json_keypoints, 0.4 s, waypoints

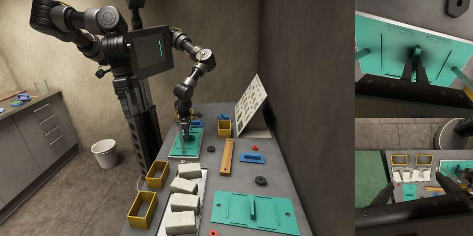R 509 -430 1217, 0 0 -100, -70 72 0, 110. L 396 -52 851, 0 0 -100, 52 -85 0, 11. Base. Camera 1117 -777 1486, -66 61 -44, 72 68 -13
{"right": {"points": [508.3, -430.3, 1337.2, 553.9, -477.1, 1217.4, 463.4, -383.8, 1217.0]}, "left": {"points": [395.3, -51.9, 971.1, 403.7, -65.3, 851.1, 387.4, -38.4, 851.1]}, "base": [0.0, 0.0, 0.000]}

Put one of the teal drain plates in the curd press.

{"right": {"points": [508.2, -430.3, 1337.2, 553.8, -477.0, 1217.4, 463.2, -383.7, 1217.1]}, "left": {"points": [395.3, -52.0, 970.9, 413.7, -81.8, 851.0, 377.5, -22.2, 850.9]}}
